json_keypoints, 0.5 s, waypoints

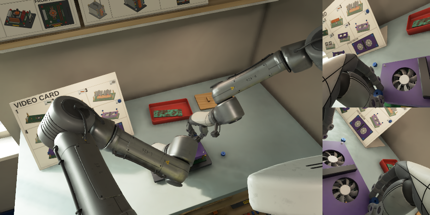R 602 -88 904, 0 0 -100, 82 57 0, 7, tips 17 40 133, 25 63 134, 6 63 134, -11 43 68. L 524 94 904, 0 0 -100, -83 -56 0, 7, tips 17 -40 132, 26 -63 135, 6 -65 134, -11 -43 68. Base. Camera 33 223 1734, 67 -19 -72, -31 -95 -3
{"right": {"points": [602.8, -87.9, 1023.8, 591.1, -95.6, 903.8, 613.5, -80.2, 903.7], "thumb": [16.9, 39.8, 132.8], "index": [25.4, 63.0, 134.4], "middle": [6.3, 63.3, 134.3], "ring": [-10.6, 43.4, 67.7]}, "left": {"points": [524.9, 93.7, 1023.5, 513.0, 86.2, 903.6, 535.5, 101.5, 903.5], "thumb": [17.1, -40.5, 132.1], "index": [25.6, -63.2, 134.6], "middle": [6.2, -64.6, 133.7], "ring": [-10.7, -43.4, 68.3]}, "base": [0.0, 0.0, 0.000]}

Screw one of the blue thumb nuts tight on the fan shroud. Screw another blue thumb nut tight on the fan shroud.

{"right": {"points": [603.6, -84.9, 1024.1, 593.7, -81.9, 904.1, 612.8, -87.9, 904.1], "thumb": [17.9, 60.0, 124.3], "index": [23.3, 52.2, 130.2], "middle": [5.9, 52.3, 129.2], "ring": [-10.6, 44.6, 61.7]}, "left": {"points": [525.3, 96.4, 1024.2, 515.5, 98.9, 904.2, 534.6, 92.9, 904.2], "thumb": [17.9, -59.0, 125.2], "index": [23.5, -53.0, 130.5], "middle": [5.8, -56.0, 129.8], "ring": [-10.6, -44.5, 62.4]}, "base": [0.1, 0.1, 0.001]}
